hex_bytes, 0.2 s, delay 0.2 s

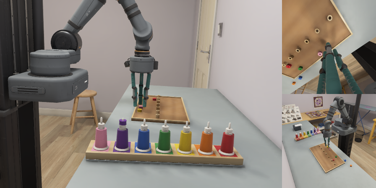R 9 287 1104, 1 100 0, -6 0 -100, 30. Base. Camera 335, 1 22 98, 100 -5 0

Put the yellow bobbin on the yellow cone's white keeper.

80180283E7F68147E5C4D800800800
